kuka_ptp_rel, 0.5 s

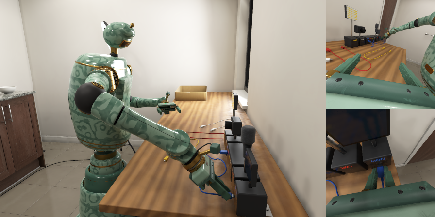R joints 107 85 -128 90 -132 22 41, 534 -584 50, 69 -13 -71, -18 -98 0, 19. L joints -3 44 -6 119 139 -64 116, 381 155 116, 22 -97 -8, -97 -22 0, 110. Torso joints 261. Base. Camera 363 -1189 468, -2 97 -24, 100 1 -3

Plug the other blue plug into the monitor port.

R: PTP_REL {A1 -0.36, A2 -2.15, A3 -0.16, A4 -2.75, A5 3.42, A6 -1.10, A7 -1.64}
R: GRIP(0.3)
L: PTP_REL {A1 0.25, A2 -0.03, A3 -0.20, A4 -0.13, A5 -0.11, A6 0.04, A7 0.12}
